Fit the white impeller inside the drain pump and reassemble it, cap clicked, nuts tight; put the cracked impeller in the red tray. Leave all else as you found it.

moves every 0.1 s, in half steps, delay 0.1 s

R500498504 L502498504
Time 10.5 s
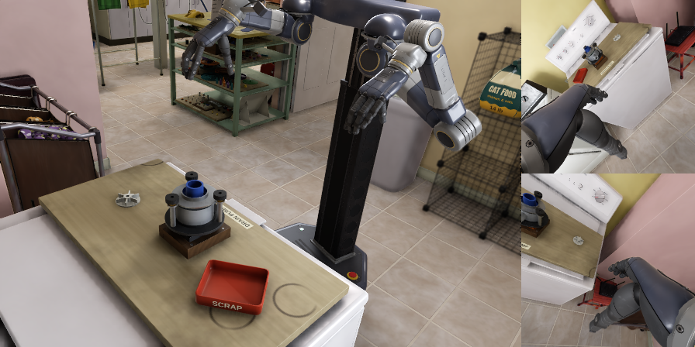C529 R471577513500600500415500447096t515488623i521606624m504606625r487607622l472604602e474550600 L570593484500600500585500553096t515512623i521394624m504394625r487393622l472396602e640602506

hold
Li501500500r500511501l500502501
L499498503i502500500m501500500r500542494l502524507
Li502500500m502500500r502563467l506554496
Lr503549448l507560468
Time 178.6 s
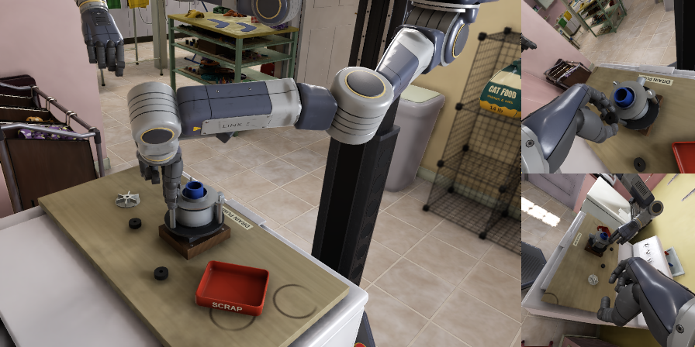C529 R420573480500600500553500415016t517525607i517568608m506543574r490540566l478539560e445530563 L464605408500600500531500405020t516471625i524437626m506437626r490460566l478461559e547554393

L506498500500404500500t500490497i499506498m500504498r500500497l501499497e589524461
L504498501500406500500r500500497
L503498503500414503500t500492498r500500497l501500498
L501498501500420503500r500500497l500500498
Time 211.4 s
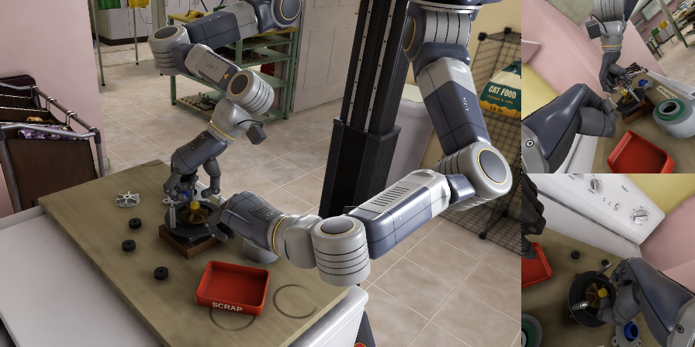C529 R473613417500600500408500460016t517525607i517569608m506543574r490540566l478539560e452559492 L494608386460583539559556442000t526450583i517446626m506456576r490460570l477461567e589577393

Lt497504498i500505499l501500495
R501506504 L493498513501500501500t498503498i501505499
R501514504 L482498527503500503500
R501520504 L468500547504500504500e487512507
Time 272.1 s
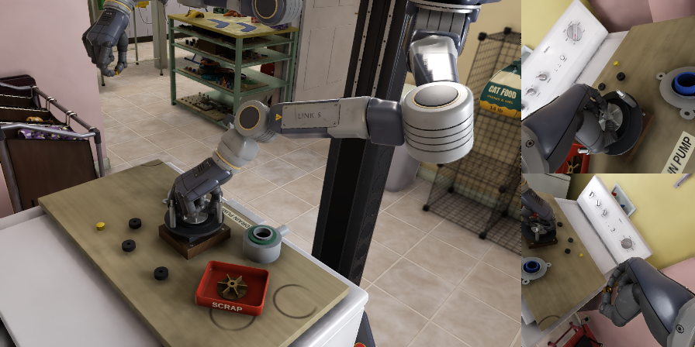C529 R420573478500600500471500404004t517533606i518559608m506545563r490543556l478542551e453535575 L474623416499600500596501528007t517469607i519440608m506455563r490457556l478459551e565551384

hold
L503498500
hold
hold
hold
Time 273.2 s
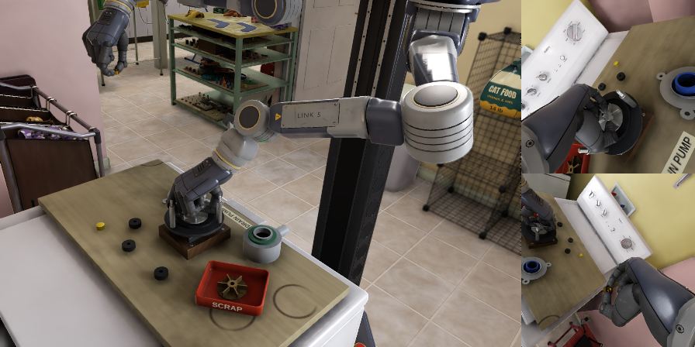C529 R420573478500600500471500404004t517533606i518559608m506545563r490543556l478542551e453535575 L474623416499600500596501528011t517472607i519437608m506455563r490457556l478459551e565551384

Lt500507499i499491499m500501505r500502503l500501504
Lt499505499i498493499m500502507r500503504l500501503
Li499497500m500502507r500500505l501502506
Lt500499500m500500506r500501503l501500503
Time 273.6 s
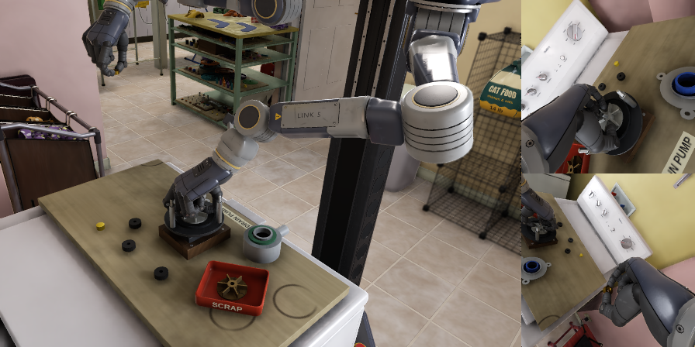C529 R420573478500600500471500404004t517533606i518559608m506545563r490543556l478542551e453535575 L474623416499600500596501528020t517478606i517429608m506457569r490459560l478460555e565551384

R506500497 Lm500500504r500500502l500500503
R518504484 Lm500499503r500500502l500500502
R532510467 Lr500500502
R549518447 L506492500501500499500m500500501r500500502
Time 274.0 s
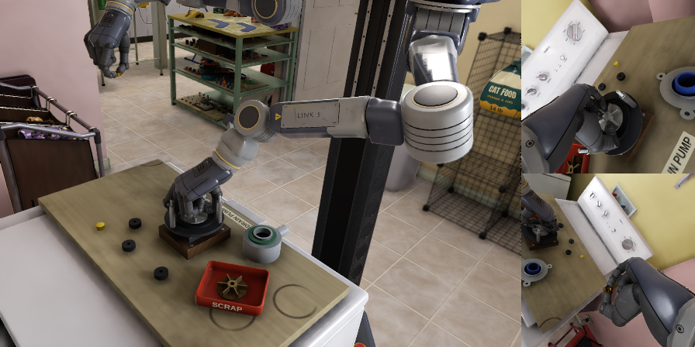C529 R424574475500600500471500404004t517533606i518559608m506545563r490543556l478542551e451535574 L474623416499600500596501528019t517476607i517430608m506456574r490459563l478460558e565551384

R563526430e470494456 L507480501r500500502l501500501
R569530422e464488442 L506464500500502500500r500500502
R572532422e463492432 L506450497500504500500
R572534422e463500427 L514432491500508500500
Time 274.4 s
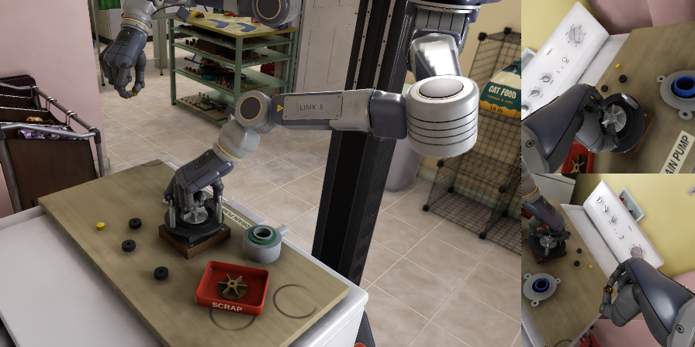C529 R438581458500600500471500404004t517533606i518559608m506545563r490543556l478542551e444534562 L474615416500600501596500527018t517476607i517430608m506457574r490459565l479460559e566547383

R570536423e466504418 L523416483500512500500
R569538425 L538418470500514500500
R572540425 L551426457500516500500
R569544425 L562442446500516500500e586454493
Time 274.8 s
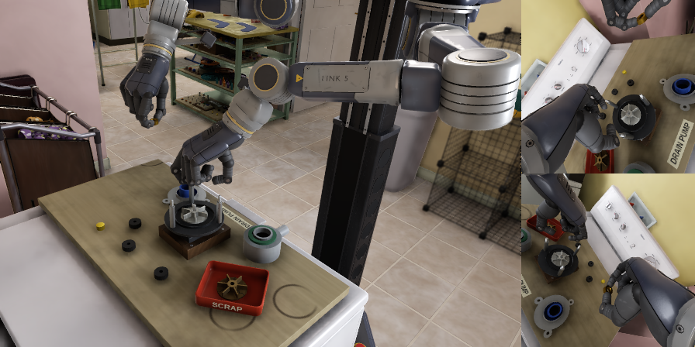C529 R453590441500600500471500404004t517533606i518559608m506545563r490543556l478542551e438536542 L482598410500600500599500517018t517476607i517430608m506457574r490459566l479460559e578534380

R568546426e493526400 L569456439500516500500e591466500
R565550429e501530402 L573472435500516500500e595486507
R561556433e508538407 L576482435500516500500e595502510
R554566443e515544419 L576492435500516500500e588516517
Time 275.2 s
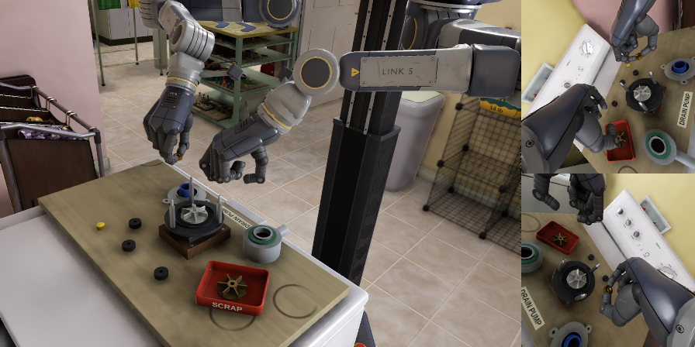C529 R467601425500600501471501404004t517533606i518559608m506545563r490543556l478542551e438543520 L497591395500600500600500505018t517476607i517430608m506457574r490459566l479460559e600530381

R544566453e520546435 L575498433500516500500e579526519
R528556472e517536458 L570502437500514500500e567532521
R514542489 L565506446499514499500e555532521
R504522499 L548508460499512499500e535526515
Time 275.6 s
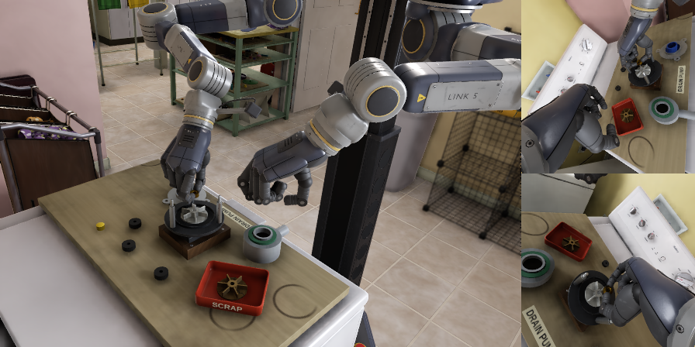C529 R474614417500600501471500404004t517533606i518559608m506545563r490543556l478542551e441551510 L513592381499600500600501494018t517476607i517430608m506457574r490459566l479460559e616536386

R500506503 L531506474e521516510
L514502489499504499500e506506503
L504500499500502500500
hold
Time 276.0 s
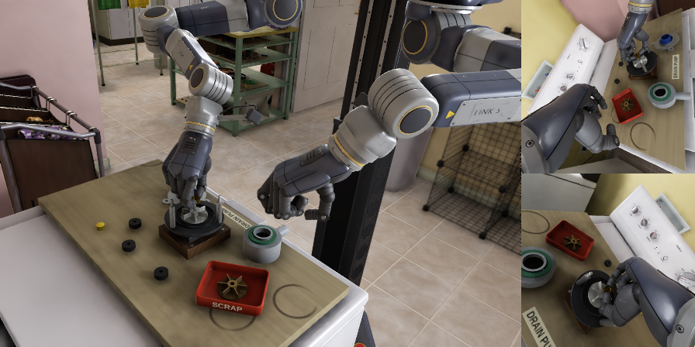C529 R474615417500600500471500404004t517533606i518559608m506545563r490543556l478542551e441552510 L517593377500600500600500491018t517476607i517430608m506457574r490459566l479460559e619538387

hold
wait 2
R499498504 L500498506
R497498506 L499500507
L497500506
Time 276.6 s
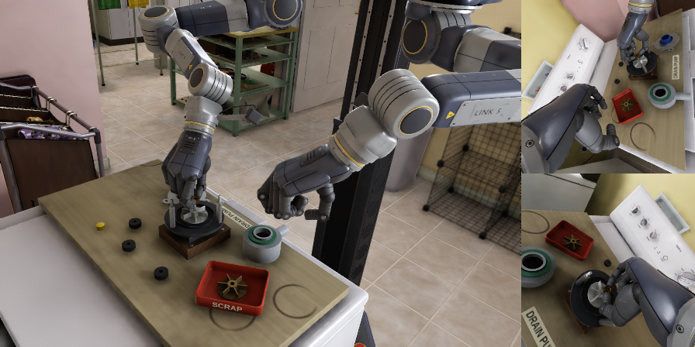C529 R473615417500600500471500404004t517533606i518559608m506545563r490543556l478542551e441552511 L517593377499600500600501491018t517476607i517430608m506457574r490459566l479460559e619538387

hold
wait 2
Lt500501503i499498504m500500503
Lt501509511i500488513m499497518
Lt501522516i503475516m498479539
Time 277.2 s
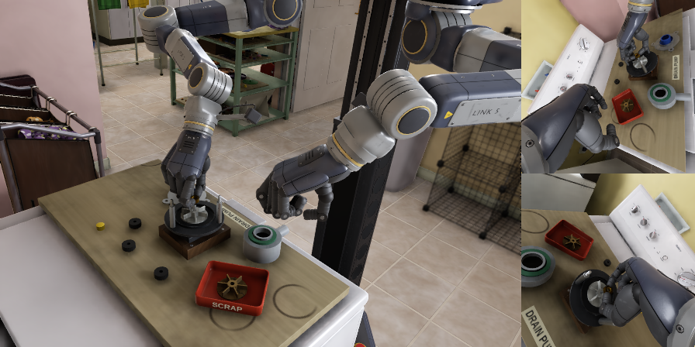C529 R473615417500600500471500404004t517533606i518559608m506545563r490543556l478542551e441552511 L517593377500600500600500491020t517477609i517428611m506457577r490459566l479460559e619538387

Lt501530513i504471510m499456545
Lt500524505i506480502m501447530
Lt497513500i505492499m502462509
Lt497506499m501478500
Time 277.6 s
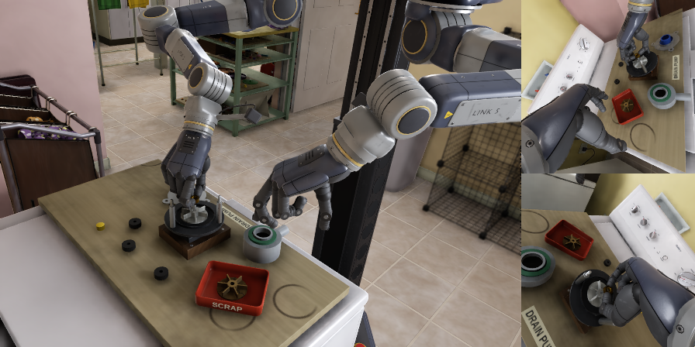C529 R473615417500600500471500404004t517533606i518559608m506545563r490543556l478542551e441552511 L517593377500600500600500491092t518508624i522396625m505408627r490459566l479460559e619538387

Li501497499
hold
R500502503
R500508503
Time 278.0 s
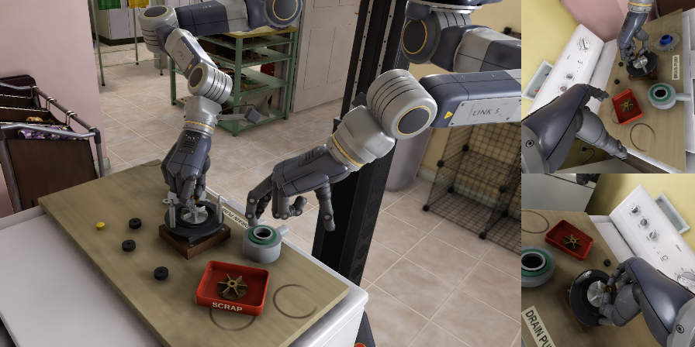C529 R473615417500600500471500404004t517533606i518559608m506545563r490543556l478542551e441552511 L517593377500600500600500491096t515512623i524396625m506394626r490459566l479460559e619538387

R501510501
R501510501
R501510501
R500510503
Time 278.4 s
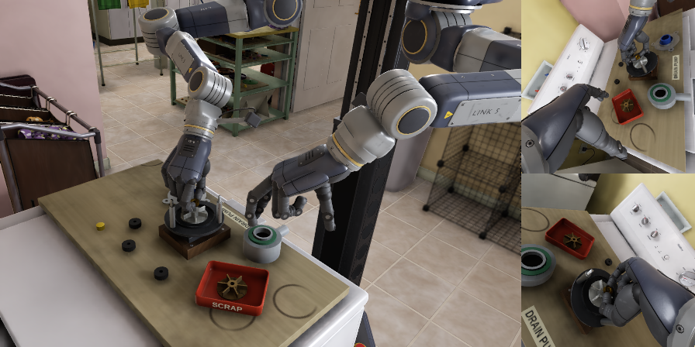C529 R473618417500600500471500404004t517533606i518559608m506545563r490543556l478542551e442553511 L517593377500600500600500491096t515512623i524395625m506393626r490459566l479460559e619538387

R501510504
R501510504
R501508501
R501504501
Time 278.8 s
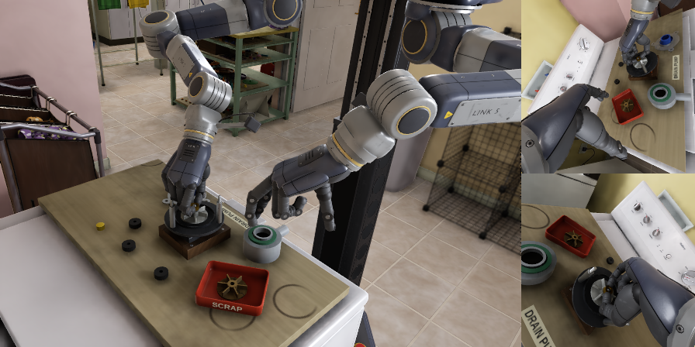C529 R473620417500600500471500404004t517533606i518559608m506545563r490543556l478542551e442555511 L517593377500600500600500491096t515512623i524395625m506393626r490459566l479460559e619538387

hold
hold
Rt500502498i501496498
Rt500501500i500499500
Rt500499500i500501500
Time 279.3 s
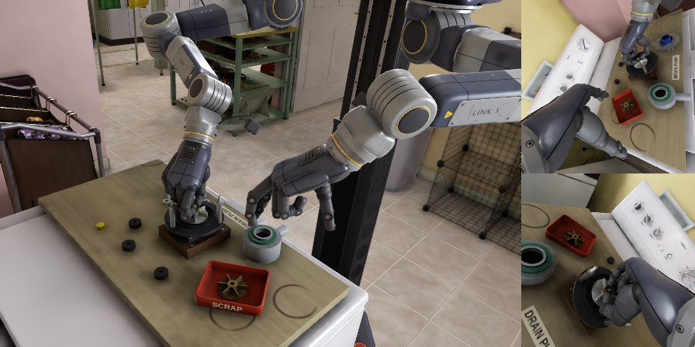C529 R473620417500600500471500404004t517533606i518559608m506545563r490543556l478542551e442555511 L517593377500600500600500491096t515512623i524395625m506393626r490459566l479460559e619538387

R500500503t500497500i500502500
Rt500496501i500503500
R500500503t500495500i499505499m500500501
Rt500495500i499509500m500499505r500499502l500499501
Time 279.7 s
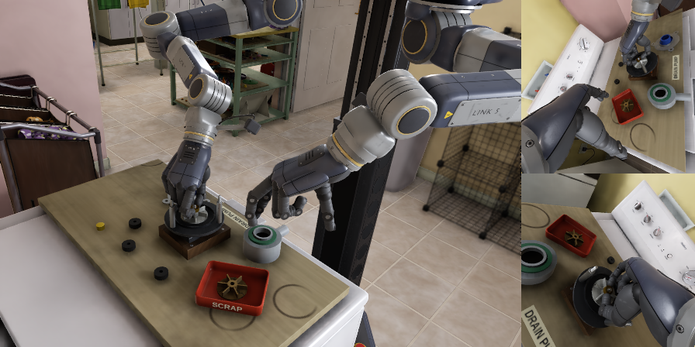C529 R473620417500600500471500404009t517529607i518562608m506545563r490543556l478542551e442555511 L517593377500600500600500491096t515512623i524395625m506393626r490459566l479460559e619539387

Ri499506500m500499506r500498506l501498505
Rm500500506r500498504l501497505
Rm500500506r500499506l501498505
R500494503i500499500m500500505r500499505l500499504
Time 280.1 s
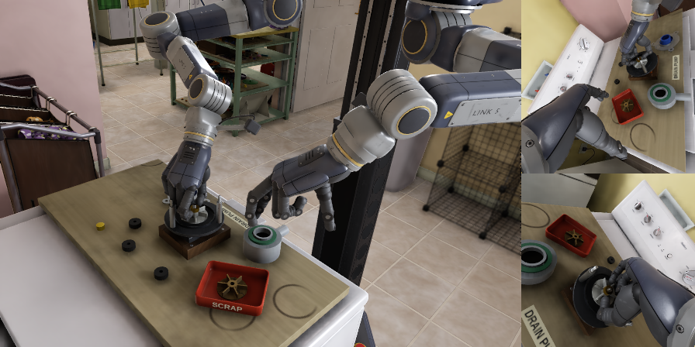C529 R473620417500600500471500404016t517525606i517569608m506544570r490541561l479539555e442555511 L517593377500600500600500491096t515512623i524395625m506393626r490459566l479460559e619538387

R500480503r500499504l500501503
R500464503r500500502l500500502
R497450503m500500501r500500501e492468500
R486444503500498500500e489460506
